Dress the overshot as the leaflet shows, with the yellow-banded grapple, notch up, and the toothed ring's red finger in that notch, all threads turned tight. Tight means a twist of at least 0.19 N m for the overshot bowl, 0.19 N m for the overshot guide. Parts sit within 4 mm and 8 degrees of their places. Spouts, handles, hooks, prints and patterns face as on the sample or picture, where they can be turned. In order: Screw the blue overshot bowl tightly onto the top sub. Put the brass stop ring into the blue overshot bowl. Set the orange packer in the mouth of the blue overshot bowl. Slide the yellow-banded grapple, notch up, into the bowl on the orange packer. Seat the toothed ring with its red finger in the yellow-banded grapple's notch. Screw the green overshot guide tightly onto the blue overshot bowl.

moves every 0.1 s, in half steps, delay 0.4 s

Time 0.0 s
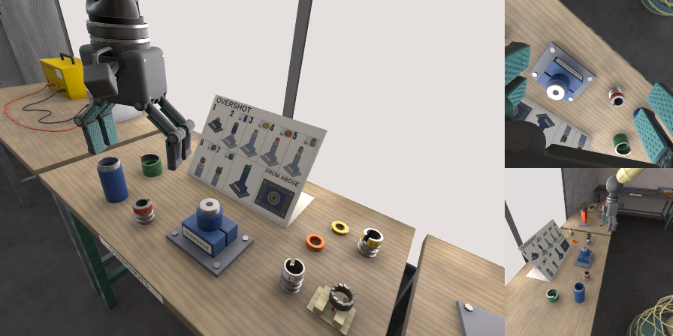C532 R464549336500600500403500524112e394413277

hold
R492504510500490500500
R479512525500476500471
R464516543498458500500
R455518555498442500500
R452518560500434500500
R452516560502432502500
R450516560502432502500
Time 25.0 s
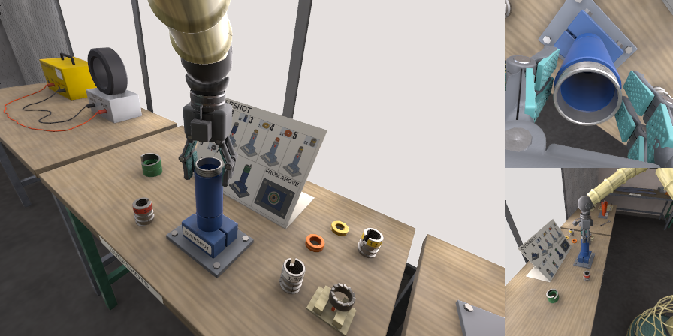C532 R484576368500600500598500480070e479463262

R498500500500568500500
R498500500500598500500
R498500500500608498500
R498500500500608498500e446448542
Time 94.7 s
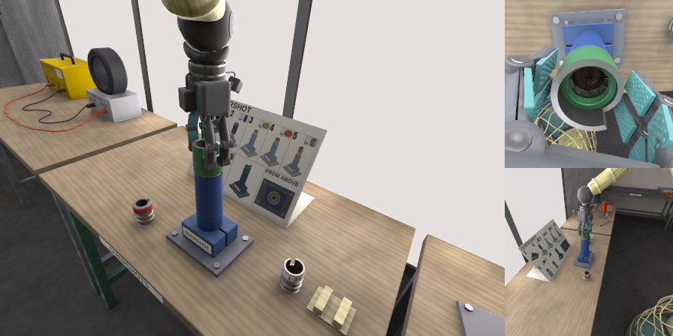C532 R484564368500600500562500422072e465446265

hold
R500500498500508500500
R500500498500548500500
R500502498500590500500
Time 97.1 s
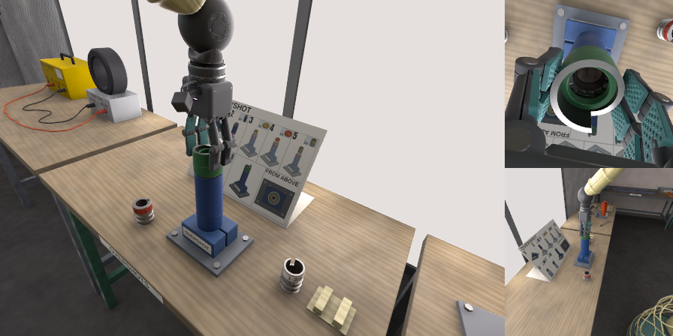C532 R484564368500600501434499575062e406431315

R500504500496610499500
R500504500496610501500e445558569
R500504500498610500500
R500504500496610501500
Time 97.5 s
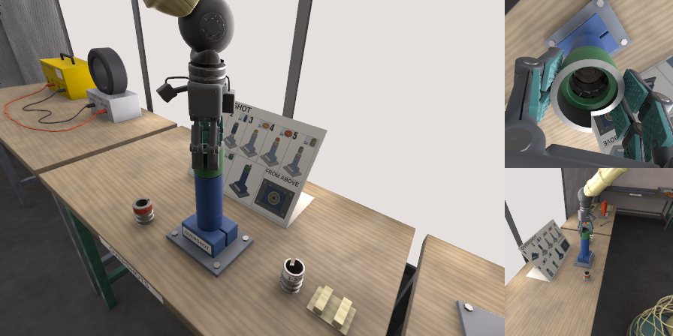C532 R484564368500600501512499599062e392438330

R500504500496610501500e461562556
R500504500498610500500
R500504500498610500500
R500504500498606500500e476556540
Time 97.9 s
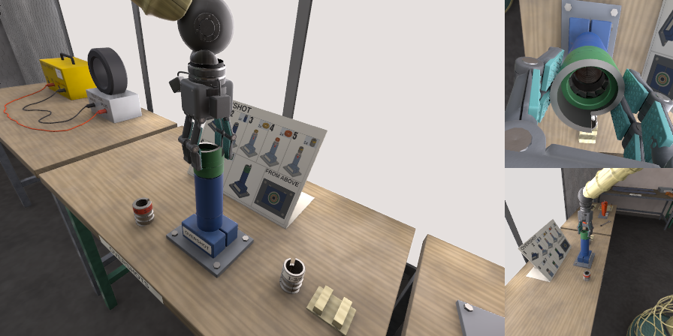C532 R484565368500600501581499558062e381449343

R500504500498574500500
R500502500498540502500
R500502500500516500500
hold
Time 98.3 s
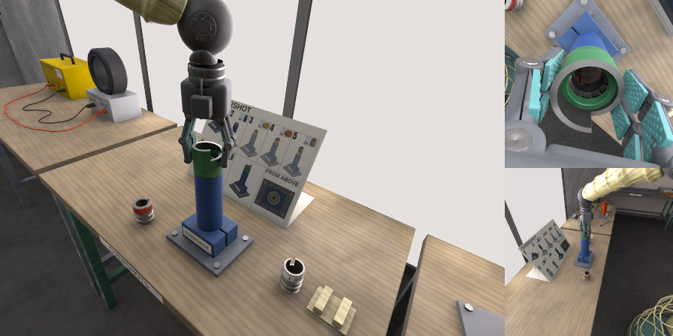C532 R484565368501600501598499479062e373461353

hold
R500502500500498500510
hold
hold
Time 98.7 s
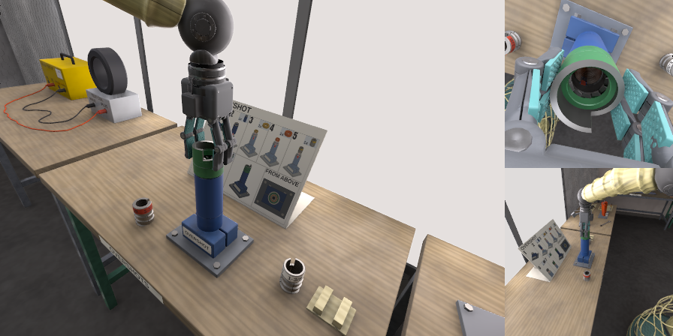C532 R484565368500600500583500444062e371466357

hold
R500500498500492500500
R500498500500456500500e508484490
R500496500500418500500
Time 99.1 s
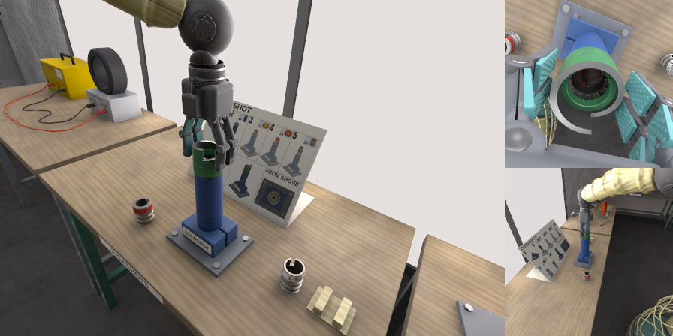C532 R484565368500600500583500444072e371466357

R500496498500400500500
R498496498500396502500e528450461
R498498500500394502500
R500498500500394500500
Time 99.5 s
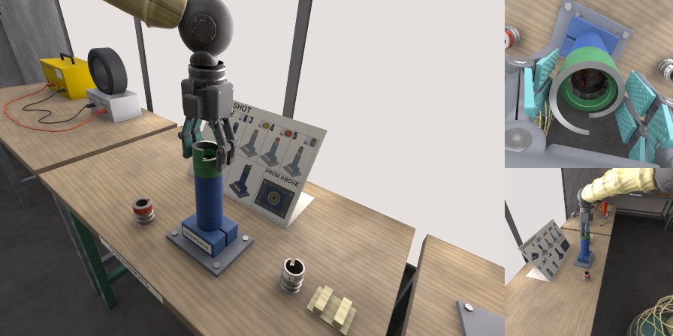C532 R484565368500600500590500456072e372465356

R500498498500396500500
R500498498500396500500e539452453
R500498500502396500500
R498500502500396502500
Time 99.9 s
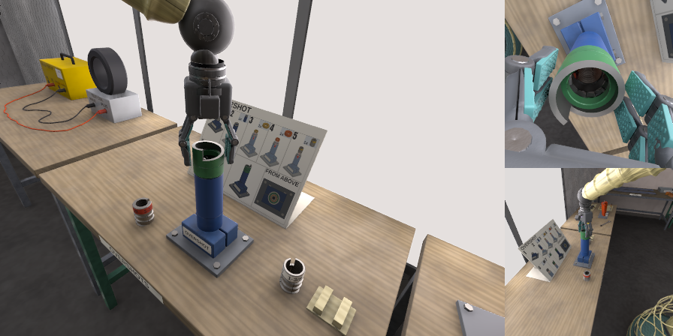C532 R484565368500600500595500532072e378454347

R498498500500396500500e549460444
R500498498500396500500
R498498498500396500500
R500498500500396502500
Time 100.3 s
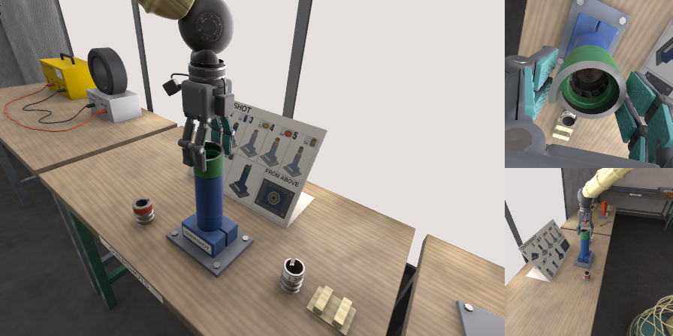C532 R484565368500600500536500593072e390441333

R500500500500396502500e562476435
R500500500502396500500
R498498500502398500500
R498496498500398500500
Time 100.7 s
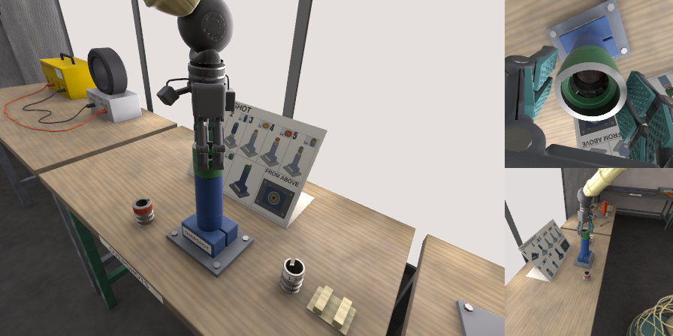C532 R484565368500600499468501595072e398435324

R500500498500396500500
R500500500500396502500e569498440
R500500500500396502500
R500498500500396500500
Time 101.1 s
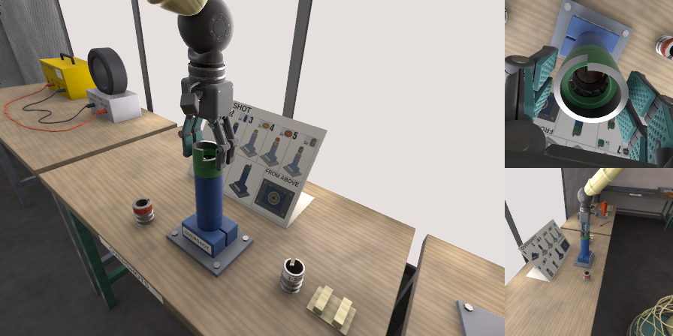C532 R484565368500600500410500544072e412430309

R498500500500396500500
R498498500500398500500
R500500500500398502500
R500498500500396502500
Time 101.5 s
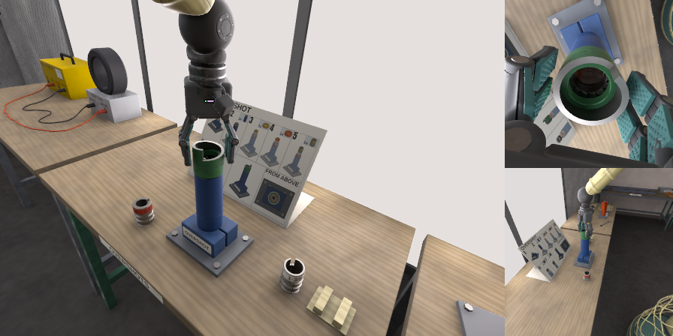C532 R484565368500600500405500468072e427429296

R500500498500396500500
R500500498500402500500
R498500500500430500500
R498498500500462500478
